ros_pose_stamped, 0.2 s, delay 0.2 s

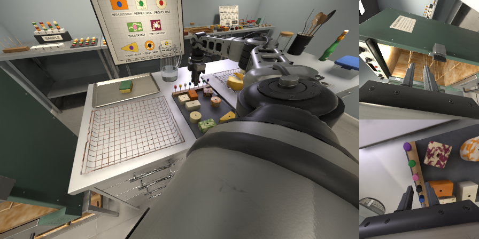R 393 -626 74, 0 0 -100, -85 53 0, 30. L 398 215 140, 100 0 0, 0 0 -100, 22. Base. Head -54 48. Camera 87 -64 444, 40 -54 -74, -80 -59 0
right_pose: {position: {x: 0.3926, y: -0.6257, z: 0.0739}, orientation: {x: 0.484, y: -0.875, z: 0.001, w: 0.002}}
right_gripper: {position: 0.0300}
left_pose: {position: {x: 0.3979, y: 0.2151, z: 0.1402}, orientation: {x: -0.499, y: 0.500, z: -0.502, w: 0.498}}
left_gripper: {position: 0.0221}
base: {forward: 0.0000, left: 0.0000, turn_left: 0.000}
head: {pan: -0.934, tilt: 0.833}

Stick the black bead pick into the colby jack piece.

right_pose: {position: {x: 0.3931, y: -0.6256, z: 0.0715}, orientation: {x: 0.484, y: -0.875, z: 0.000, w: -0.001}}
right_gripper: {position: 0.0045}
base: {forward: -0.0001, left: 0.0000, turn_left: 0.000}
